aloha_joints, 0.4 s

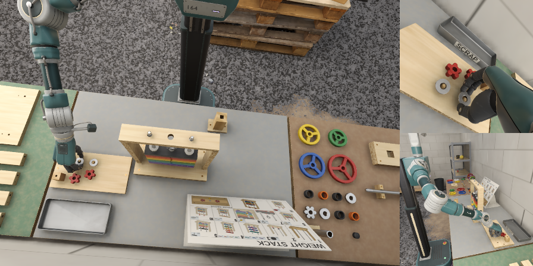R joints 45 63 -77 75 56 -23 29, 560 -407 33, 1 0 -100, 100 1 1, 23, tips 15 29 124, 24 66 125, 6 68 125, -10 41 57, -21 41 52. Torso joints 759. Base. Camera 719 0 933, -35 7 -93, -8 99 10
[0.779, 1.100, -1.336, 1.302, 0.982, -0.402, 0.505, 0.24, 0.015, 0.029, 0.124, 0.024, 0.066, 0.125, 0.006, 0.068, 0.125, -0.010, 0.041, 0.057, -0.021, 0.041, 0.052, 0.759, 0.000, 0.000, 0.000]

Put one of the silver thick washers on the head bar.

[0.794, 1.120, -1.341, 1.335, 0.977, -0.420, 0.520, 0.09, 0.016, 0.041, 0.121, 0.022, 0.061, 0.124, 0.006, 0.060, 0.123, -0.011, 0.042, 0.056, -0.021, 0.041, 0.052, 0.760, 0.000, 0.000, 0.000]
